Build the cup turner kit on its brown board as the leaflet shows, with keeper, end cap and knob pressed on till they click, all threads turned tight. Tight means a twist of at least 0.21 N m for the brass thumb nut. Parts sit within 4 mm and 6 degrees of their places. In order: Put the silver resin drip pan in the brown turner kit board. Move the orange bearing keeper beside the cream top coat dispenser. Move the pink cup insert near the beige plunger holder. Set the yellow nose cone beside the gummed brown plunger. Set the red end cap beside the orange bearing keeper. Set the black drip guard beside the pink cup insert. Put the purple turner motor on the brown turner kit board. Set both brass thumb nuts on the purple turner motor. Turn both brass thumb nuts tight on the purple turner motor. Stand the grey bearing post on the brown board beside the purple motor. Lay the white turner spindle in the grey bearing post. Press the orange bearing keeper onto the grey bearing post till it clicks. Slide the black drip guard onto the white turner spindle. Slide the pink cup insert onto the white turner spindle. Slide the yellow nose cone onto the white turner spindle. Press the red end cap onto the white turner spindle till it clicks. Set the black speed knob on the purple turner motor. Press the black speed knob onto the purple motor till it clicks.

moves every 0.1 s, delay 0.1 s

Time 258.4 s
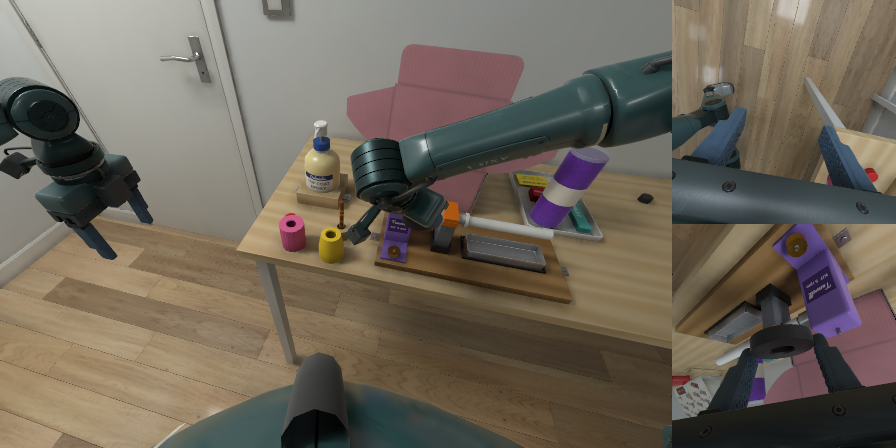C544 R541588348546575547430499571056e582519309 L413590334500600500524500597074e376529269 E497544

R558504497486517521500
R562504497485518523500
R561503497486518524500
R561502497487518525500
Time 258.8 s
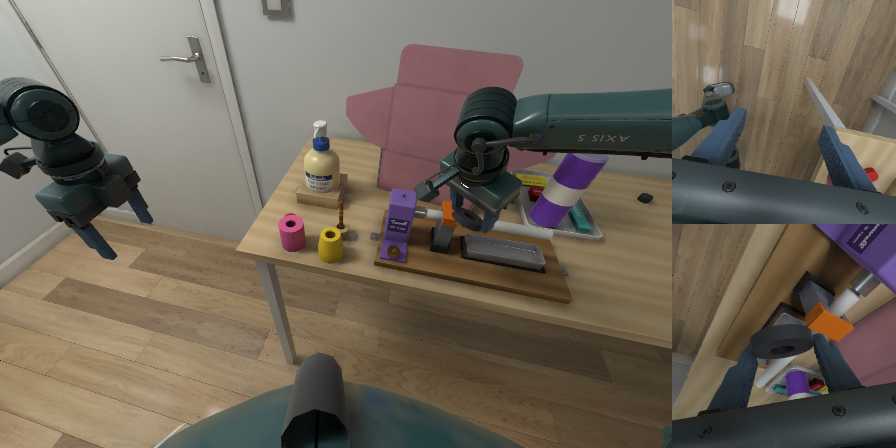C544 R566590347527594520450496587056e608524295 L413590334500600500524500597074e375529269 E497544

R560501498489518525500
R559500500491518526500
R559500501493518526500
R558502502495518527500e513511478
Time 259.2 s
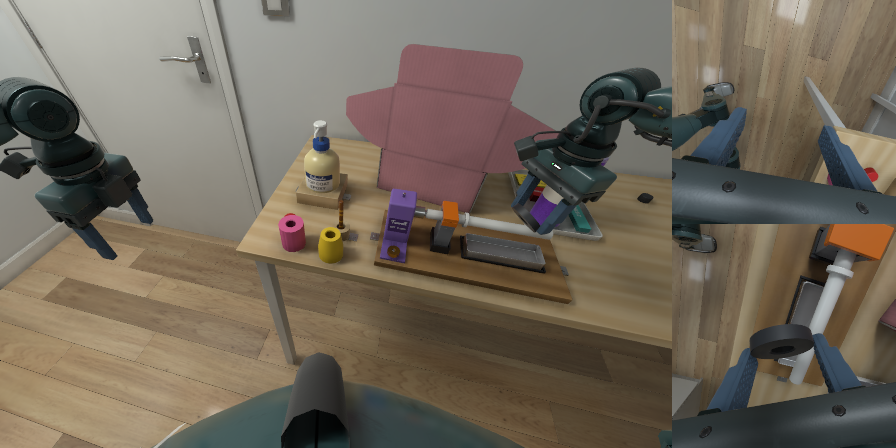C544 R592590347490599502477496597056e624532277 L413590334500600500524500597074e375529269 E497544

R556505502496519528500e507509488
R551512503497519528500
R543521504499518527500
R528533506502517525500
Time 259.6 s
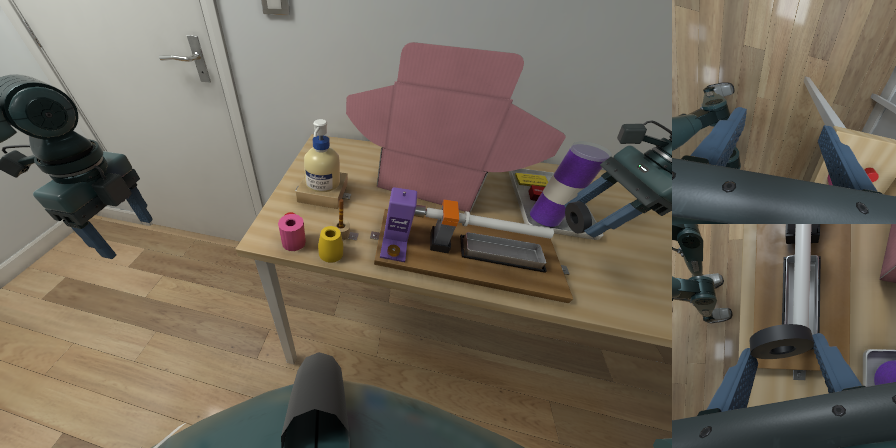C544 R617595348446584506509498600056e627538272 L413589334500600500524500597074e375528269 E497544

R512541507503516522500
R496532507502510513500
R485518506501504505500
R487506504
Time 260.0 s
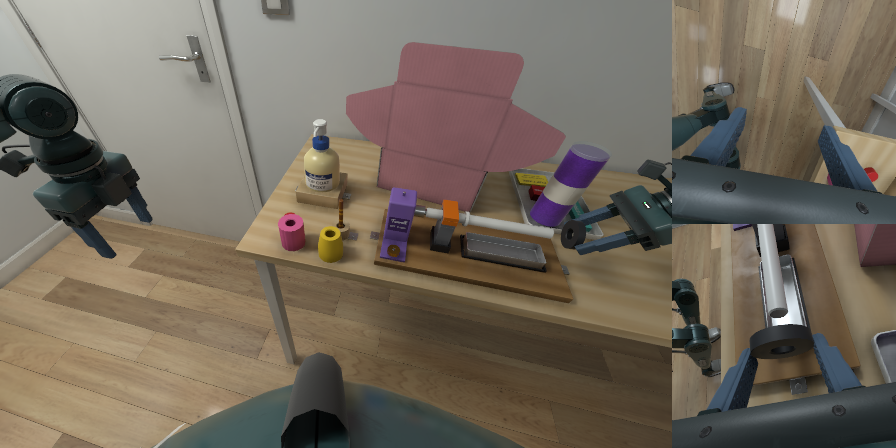C544 R618607350431571518524499597056e625547275 L413589334500600500524500597074e375528269 E497544

R495501501
hold
R500500500
R499500500500500501500
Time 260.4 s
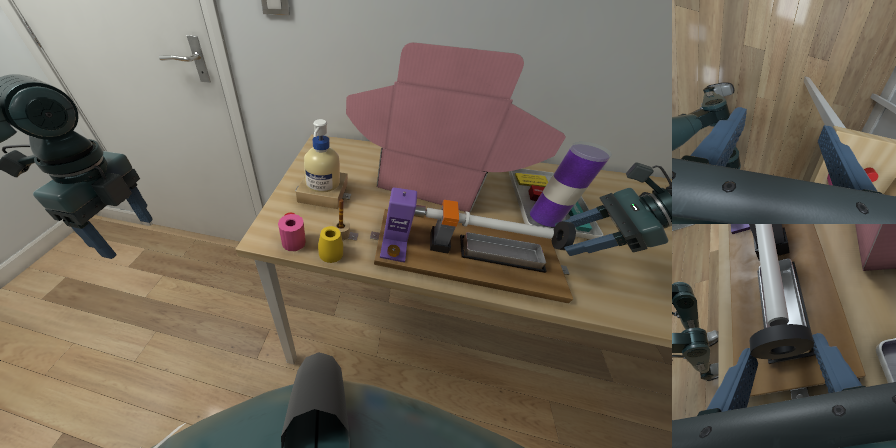C544 R616608351431570518524499597056e625547275 L413590334500600500524500597074e375528269 E497544

R495499502
R491499503
R490499503501499500500
R491499502
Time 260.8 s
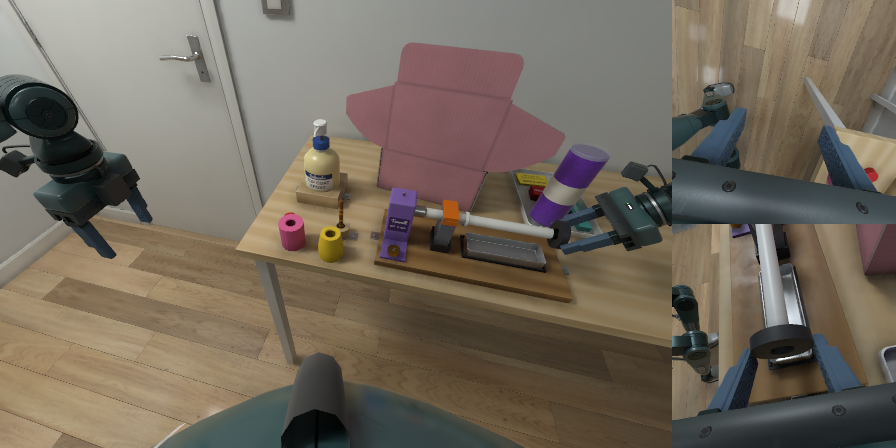C544 R613608352431570518524499597056e625547275 L413590334500600500524500597074e376528269 E497544

R492500502
R492500502
hold
hold
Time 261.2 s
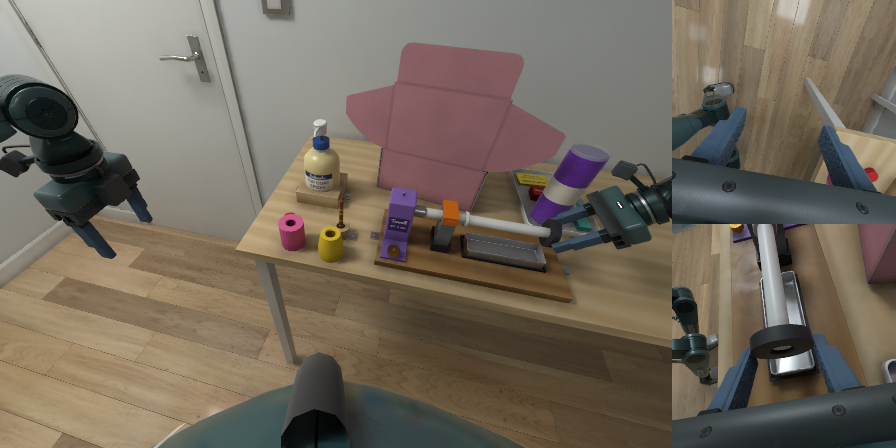C544 R610608353430570518523498597056e625547275 L413590334500600500524500597074e376528269 E497544

R500500500
hold
R498500500
R488500503
R477500506
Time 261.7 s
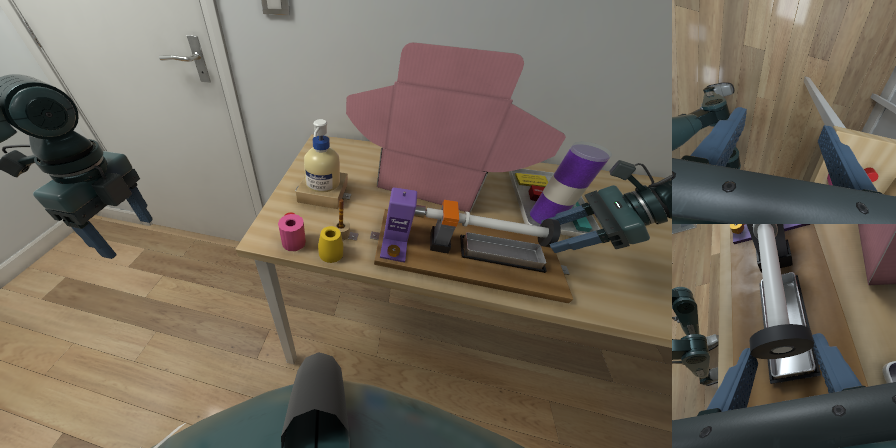C544 R609608353431570518524498597056e625547275 L413590334500600500524500597074e375528269 E497544

R468500508
R464500509
R462500510
R462500510e495496510
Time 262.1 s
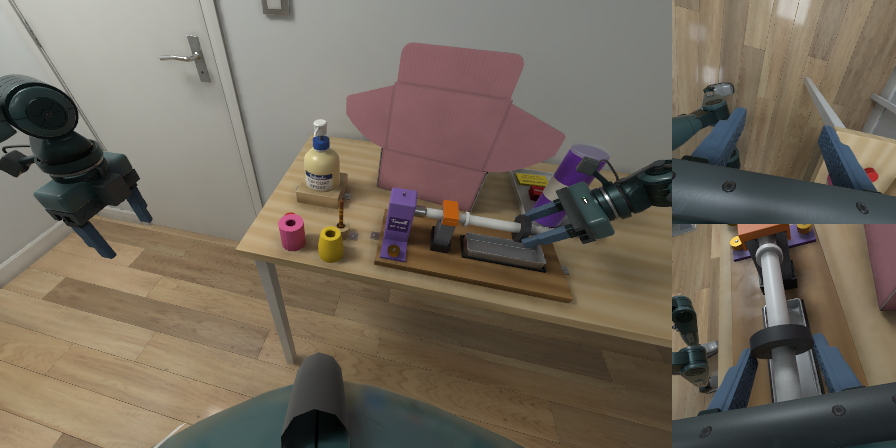C544 R595608356431570518523498597056e625546275 L413590334500600500524500597074e375528269 E497544

R462500509
R464500509
R472500507
R479500505
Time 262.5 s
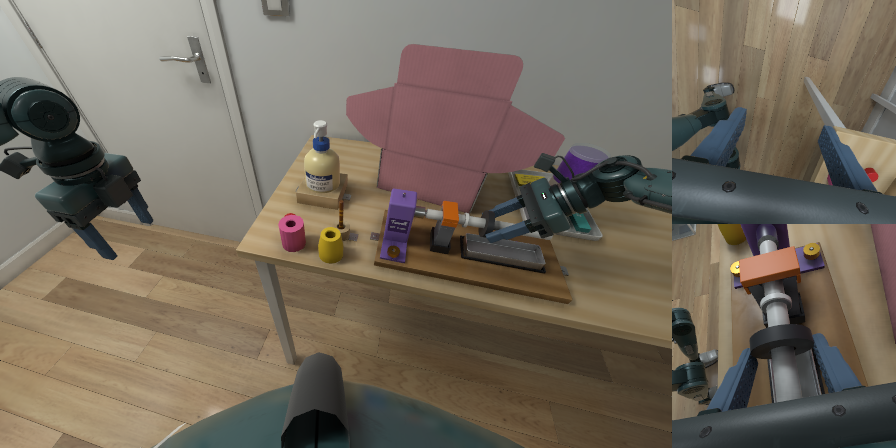C544 R579609361430570518523498597056e623546279 L413590334500600500524500597074e376529270 E497544

R485500504
R488500502
R494500501
hold
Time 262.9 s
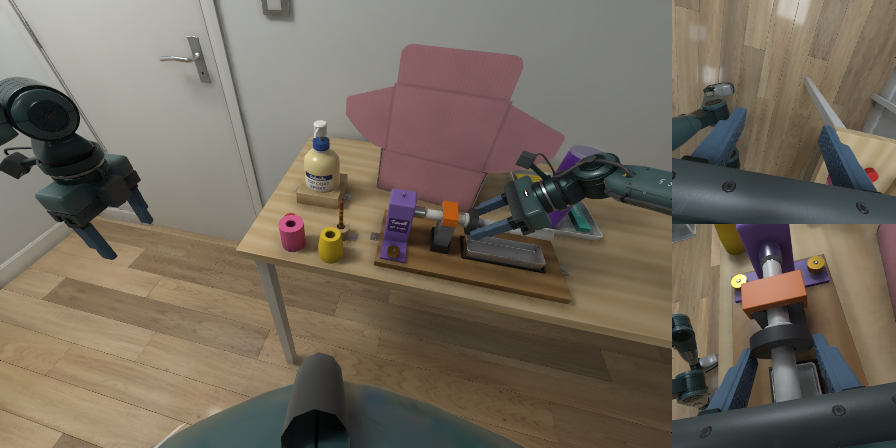C544 R573609362430570518524498597056e621546282 L413590334500600500524500597074e376529270 E497544

hold
R500501500499500500516
hold
R500500500500500500500
hold
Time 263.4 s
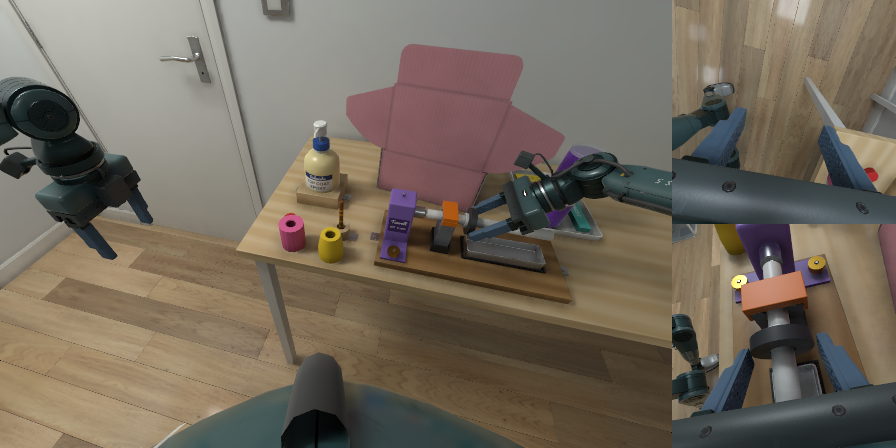C544 R573609362430570517524499597069e621546282 L413590334500600500524500597074e376529270 E497544

hold
hold
hold
R507487499
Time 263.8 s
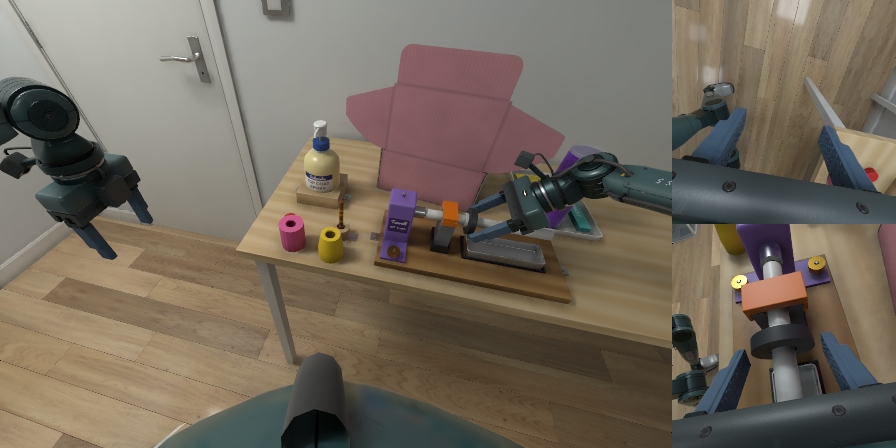C544 R573609362430570518524499597072e621546282 L413590334500600500524500597074e376529270 E497544

R513474497500499499500
R509464495500492496500
R498462494499484491500
R485467494500478486500e487477518
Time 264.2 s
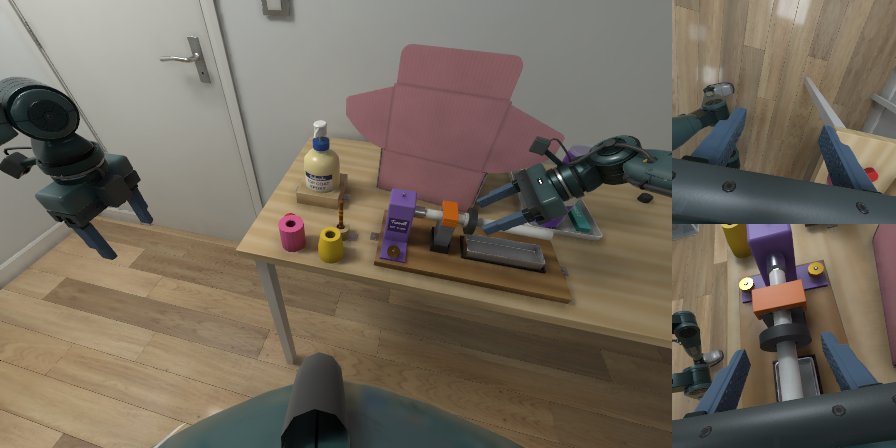C544 R576600361431571515519498598072e622542280 L413590334500600500524500597074e375529270 E497544

R474477494501473483509
R467487495503471482500
R464494496504471482500
R462499497506471483500
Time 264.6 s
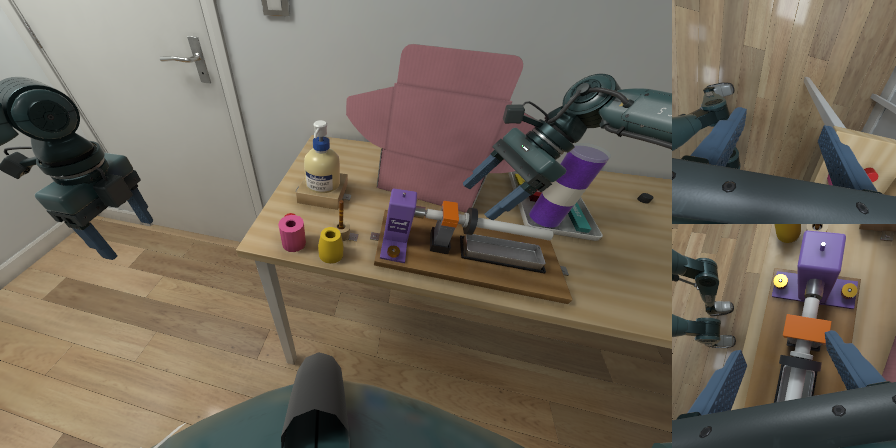C544 R566589358449586493481496598081e615534290 L413590334500600500524500597074e376529270 E497544

R460501498508471484500
R459502498509471485500
R459501499511471485500e467484520
R459501500513472487500e468484517
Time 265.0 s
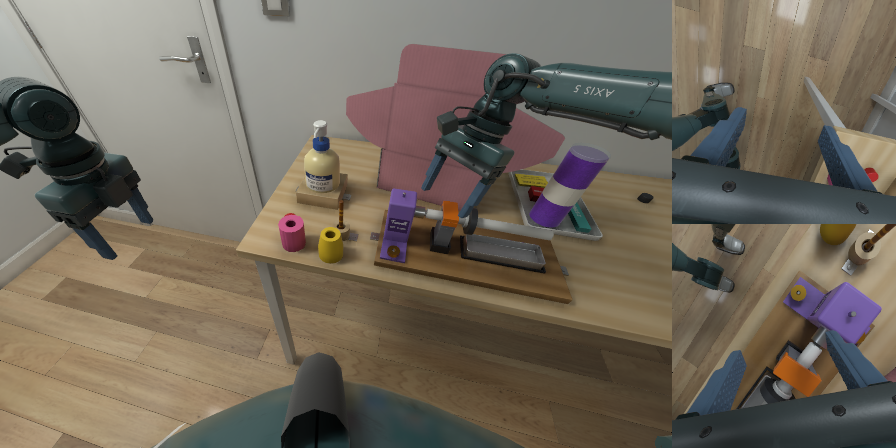C544 R549589357477597487440496580081e602528300 L413590334500600500524500597074e376529270 E497544

R458500501514472489500
R458500501515471491500
R456500502516471492500
R455499503517471494500
